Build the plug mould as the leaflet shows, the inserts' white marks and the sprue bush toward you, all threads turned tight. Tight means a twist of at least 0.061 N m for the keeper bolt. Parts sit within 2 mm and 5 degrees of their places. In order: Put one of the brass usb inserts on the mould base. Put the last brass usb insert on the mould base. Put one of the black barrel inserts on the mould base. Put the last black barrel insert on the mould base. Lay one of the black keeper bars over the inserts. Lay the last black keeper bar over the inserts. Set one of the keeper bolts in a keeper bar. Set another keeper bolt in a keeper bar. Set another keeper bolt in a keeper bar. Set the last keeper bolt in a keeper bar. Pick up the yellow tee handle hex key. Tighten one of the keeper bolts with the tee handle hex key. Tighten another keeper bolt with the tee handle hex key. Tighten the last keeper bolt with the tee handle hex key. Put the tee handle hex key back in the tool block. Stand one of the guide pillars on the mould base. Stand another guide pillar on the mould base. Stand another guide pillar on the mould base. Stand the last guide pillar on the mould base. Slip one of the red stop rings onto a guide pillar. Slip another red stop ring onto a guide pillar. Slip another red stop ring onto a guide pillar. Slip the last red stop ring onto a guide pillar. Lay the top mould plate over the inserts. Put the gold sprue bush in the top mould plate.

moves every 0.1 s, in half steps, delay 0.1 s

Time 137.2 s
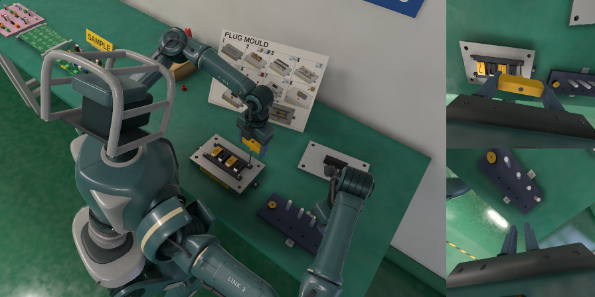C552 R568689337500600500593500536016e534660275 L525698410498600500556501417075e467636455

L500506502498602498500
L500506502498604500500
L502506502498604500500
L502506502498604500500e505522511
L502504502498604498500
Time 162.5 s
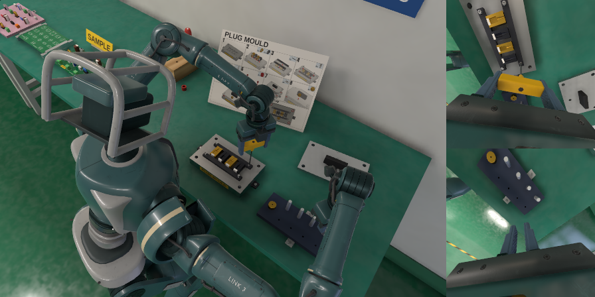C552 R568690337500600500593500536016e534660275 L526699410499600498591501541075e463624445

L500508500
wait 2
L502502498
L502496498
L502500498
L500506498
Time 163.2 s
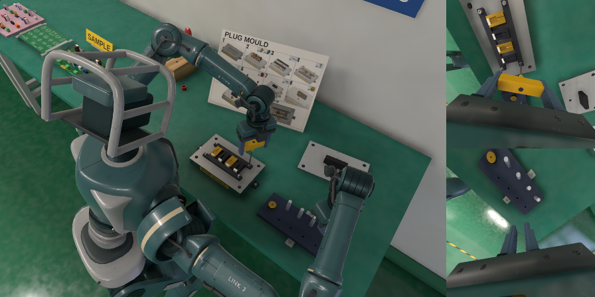C552 R568690337500600500593500536016e534660275 L526698410499600499591502541075e463624445

L500508498
L500508498
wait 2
L502502498
L502496498
L502500498
L502506498
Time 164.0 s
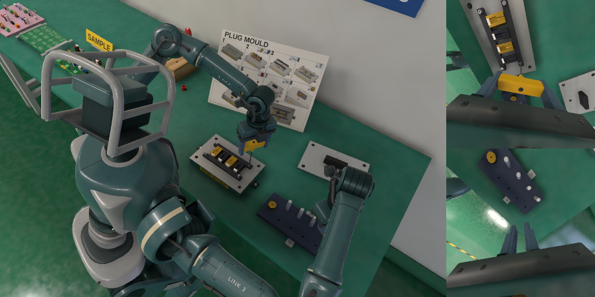C552 R568690337500600500593500536016e534660275 L526698409498600499591502541075e463624444

L502508498
L502508498
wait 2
L502502496
L502496496
L502500496
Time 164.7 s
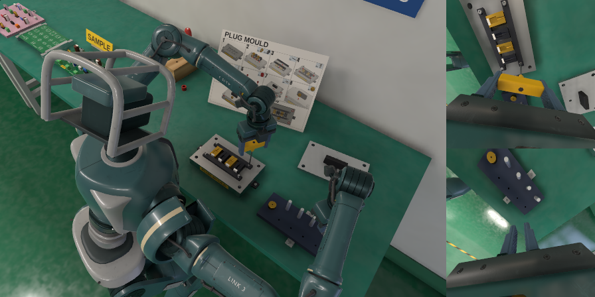C552 R568690337500600500593500536016e534660275 L526699409498600500591502541075e464624444

L502506496
L502508496
L502508496
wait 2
L502502496
L504496496
L504500496
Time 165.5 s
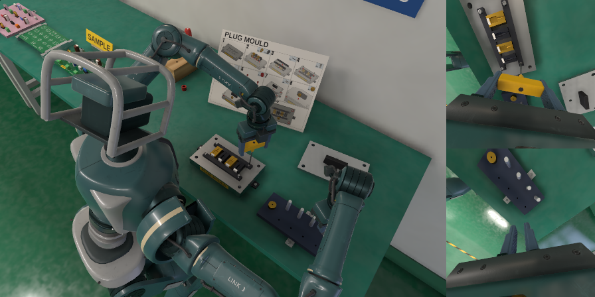C552 R568690337500600500593500536016e534660275 L526699409498600500591502541075e464624444

L502506496
L502508496
hold
hold
L504502496
L504496496
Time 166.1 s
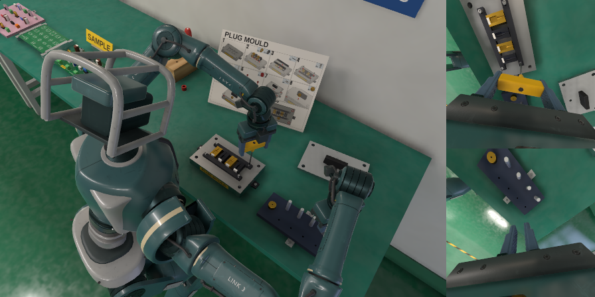C552 R568689337500600500593500536016e534660275 L526699409498600500591502541075e464624444

L502500496
L502506496
hold
L504508498
hold
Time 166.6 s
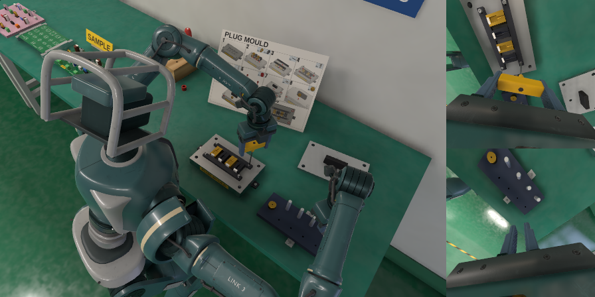C552 R568689337500600500593500536016e534660275 L526699409498600500591502541075e464624444

hold
L502502496
L504496496
L504500496
L504506496
L502508496
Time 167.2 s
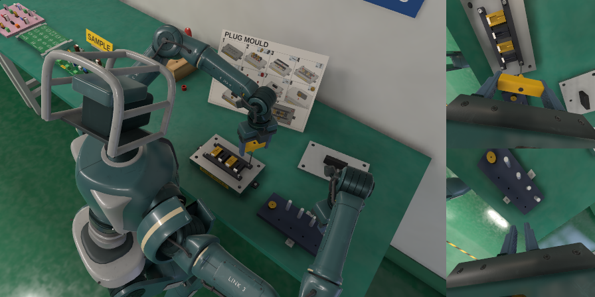C552 R568689337500600500593500536016e534660275 L527699409498600500591502541075e464624443

hold
hold
L504502496
L504496496
L504500496
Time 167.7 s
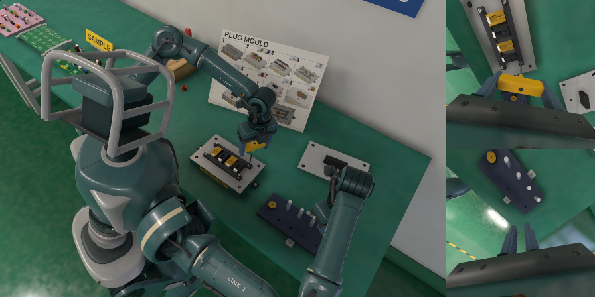C552 R568690337500600500593500536016e534660275 L527699409498600500591502541075e464624443

L504504496
L504506498
L504508498
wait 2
L504502496
L504496496
L504500496
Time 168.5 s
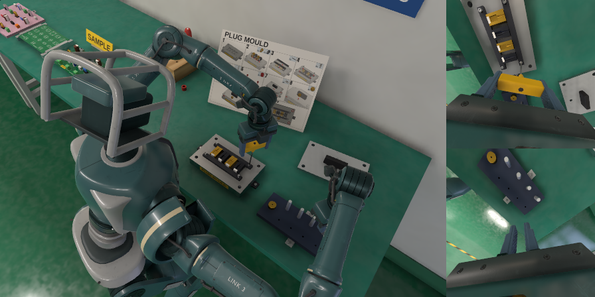C552 R568690337500600500593500536016e534660275 L527699408498600500591502541075e464625443

L502504496
L502508498
hold
L504508498
hold
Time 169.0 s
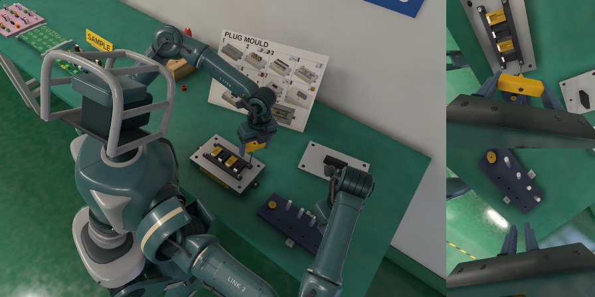C552 R568689337500600500593500536016e534660275 L527699408498600499591502541075e464624443

hold
L502508500496500496500
L500508502494500495500
L500508502
L500508502496500498500
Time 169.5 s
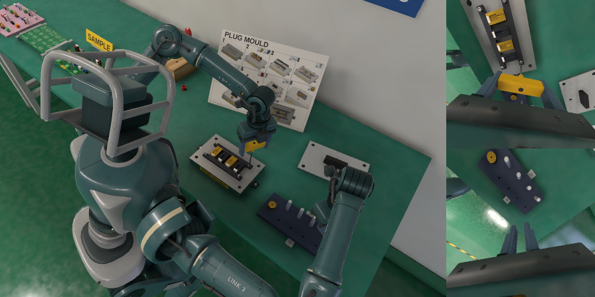C552 R568689337500600500593500536016e534660275 L526699409499600498591502541075e464624445

L500508504496500498500
L498508504496500498500
L498508502496500498500
hold
L500508500
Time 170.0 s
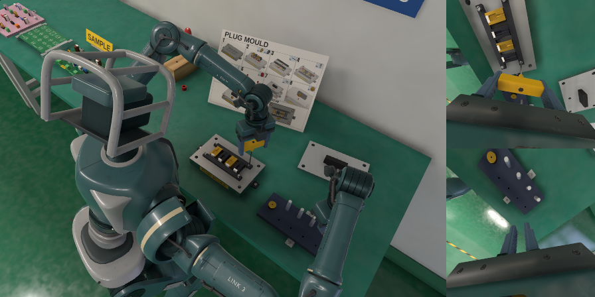C552 R568689337500600500593500536016e534660275 L526699409501600495591501541075e462624447

hold
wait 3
L500508500500534500500
L498510500500568500500
L498510500498578500500
L498510500498574500500
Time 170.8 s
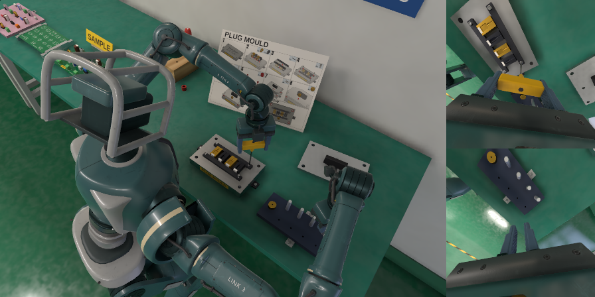C552 R568689337500600500593500536016e534660275 L526699409499600495600501502075e464628450

L500510500498546500500
hold
hold
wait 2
L500514500
L500518500
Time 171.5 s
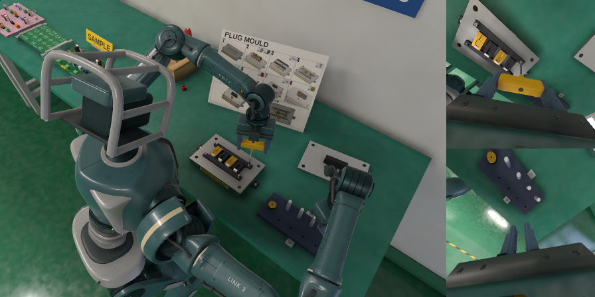C552 R568689337500600500593500536016e534660275 L525699409497600495598502483075e465630451

L500524500
L500528500500504500500
L500528500500524500500
L500528502498544500500
L500528502498552500500
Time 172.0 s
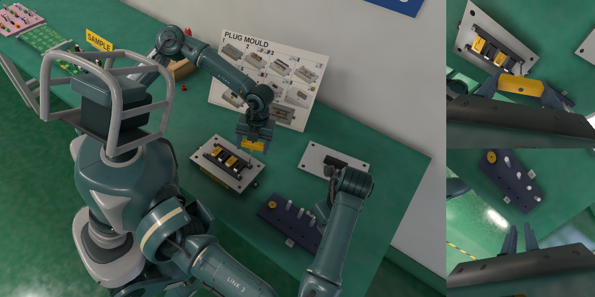C552 R568689337500600500593500536016e534660275 L525699409497600495594501466075e465631452

L500528502498552500500
L500528502498552500500
L500528502498554500500
L500528502498554500500
L502528502498552500500
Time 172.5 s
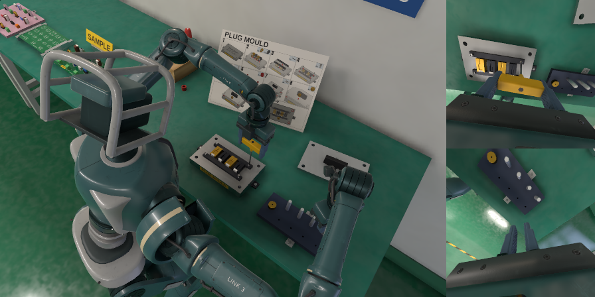C552 R568689337500600500593500536016e534660275 L524699410494600496567501426075e467635454

L502528500498540500500e506514505
L502528500498526498500
L502526500498520498500
L502526500498520500500
L502502500500494500500
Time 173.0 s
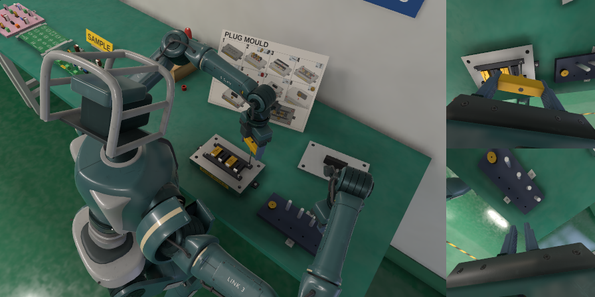C552 R568689337500600500593500536016e534660275 L524699410494600497546501411075e468636454

hold
hold
hold
hold
L500484498500494500500
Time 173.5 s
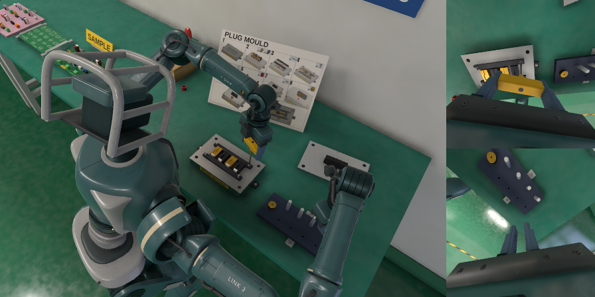C552 R568689337500600500593500536016e534660275 L524699410494600497551501414075e467636454

L497470492500482500500
L488470483500450500500
L482480476500420500500
L482486474500404500500
L482486474500398500500
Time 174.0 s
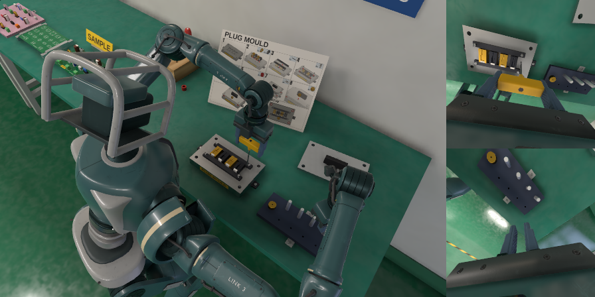C552 R568689337500600500593500536016e534660275 L522693405496600495589501454075e463628451

L482490476500394500500
L484494478500400502500e473454463
L484502478500418502500e479462464
L486512481500440500500
L491524487500468500500
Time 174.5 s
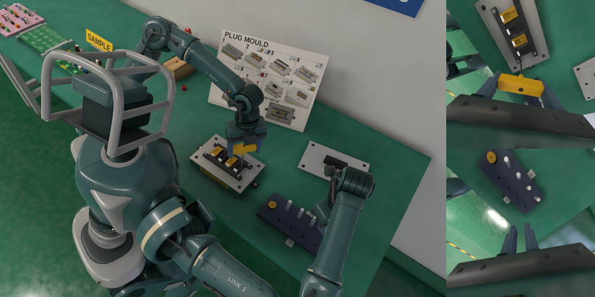C552 R568689337500600500593500536016e534660275 L517692398501600494594501534075e457617443

L497528494
L498520498
hold
hold
hold
hold
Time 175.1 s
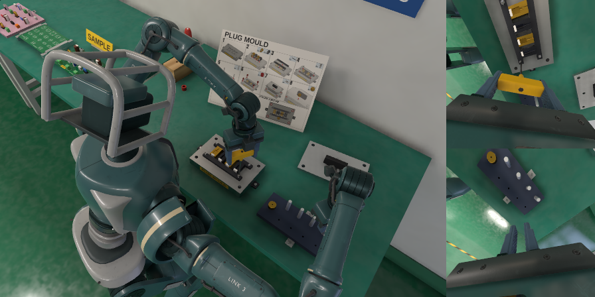C552 R568690337500600500593500536016e534660275 L517696398501600495593501538075e458618442

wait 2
L500502500
L500504498
L500510498
L500512498
L500510500
L500508500
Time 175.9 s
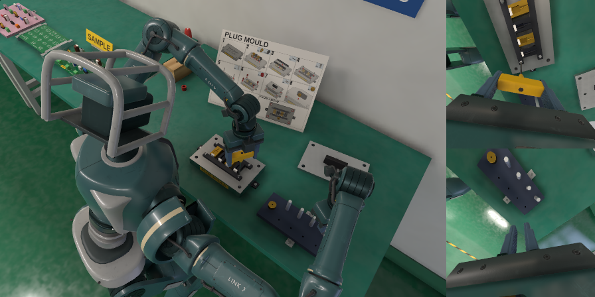C552 R568689337500600500593500536016e534660275 L517697397501600495592501538075e459618442

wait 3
L498506500500544500500
L496506500500590500500
L496504500500606500500
L496504502498608500500
L496502502498608500500
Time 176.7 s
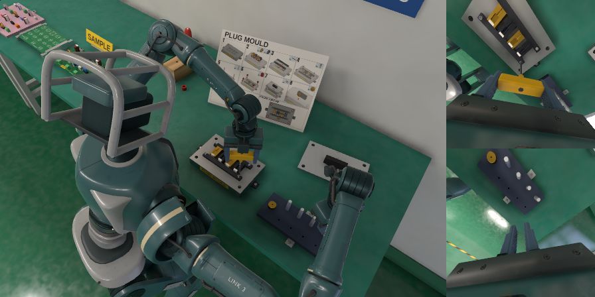C552 R568690337500600500593500536016e534660275 L516698397498600495597501476075e463626448

L498502502498608500500
L498502502500608498500
L498502502498606498500
L500502504498606498500
L502502504498606500500
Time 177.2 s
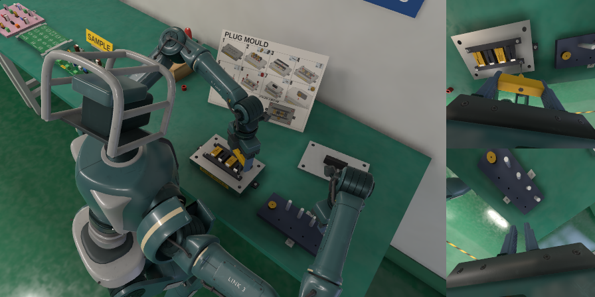C552 R568689337500600500593500536016e534660275 L515698398494600498530500405075e468635453

L504500504498608500500e511524507
L504500502498608498500
L504500502498606496500
L504500502498606498500
L506500501498606498500
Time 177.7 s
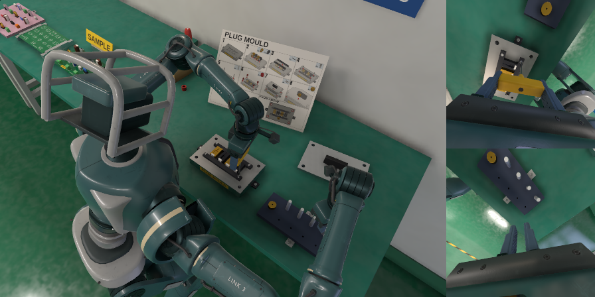C552 R568689337500600500593500536016e534660275 L515698399494600504434499425075e471642454

L506500501498606498500
L506500501498606498500
L506498499496606498500e501516510
L506498499496606498500
L506498497498606498500
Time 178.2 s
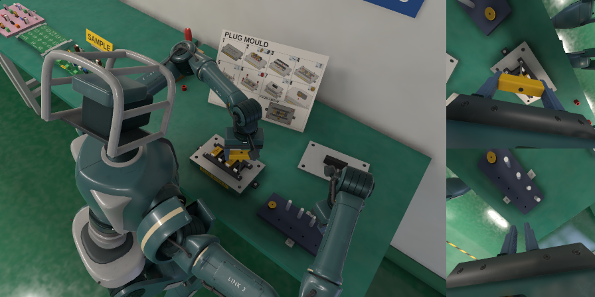C552 R568690337500600500593500536016e534660275 L516698400498600506401497517075e472647456

L507498495498606498500
L505498494498606498500
L505498494496606498500
L503498494496606498500
L503498494498606498500
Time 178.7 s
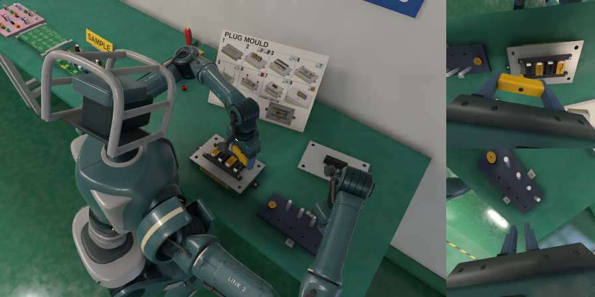C552 R568689337500600500593500536016e534660275 L517698399502600503463498593075e474653458

L503498494498598498500
L502490496498560498500
L500484498498514498500
L500488502498458500500e494480499
L500496504500414500500
